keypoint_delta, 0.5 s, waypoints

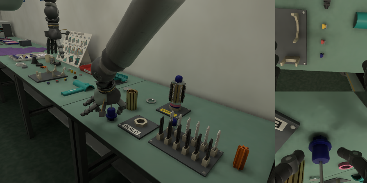R -96 347 633, -1 87 49, -100 -1 -1, 51, tips 0 -36 145, 23 100 132, 0 33 147, -23 100 132. L -489 221 1117, 0 100 0, 71 0 -70, 126, tips 0 76 145, 23 -74 147, 0 -74 147, -23 -74 147. Base. Camera 404, 2 38 93, 100 -4 0

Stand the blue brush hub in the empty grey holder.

R501512532485499499517500500t500509500i500503497m500491500r500503497 L500500500 B500500500
